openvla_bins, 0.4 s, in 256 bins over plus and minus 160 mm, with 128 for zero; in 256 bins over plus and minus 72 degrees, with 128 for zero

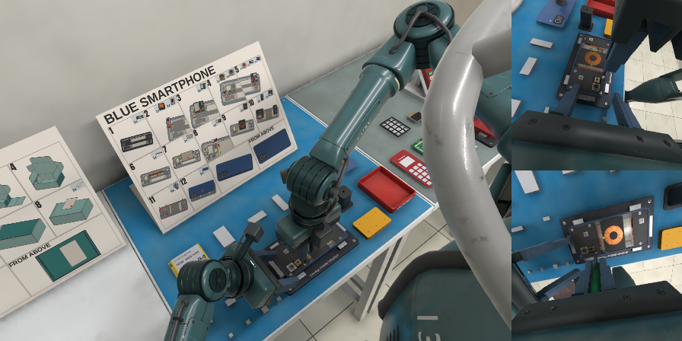R 98 153 710, 7 66 75, 81 -48 35, 12. L 50 194 722, 63 12 77, 58 58 -57, 60. Base. Camera 1525, -7 -66 -75

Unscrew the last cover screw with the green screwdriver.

127 129 129 128 128 128 0 128 128 128 128 128 128 138 128 128 128
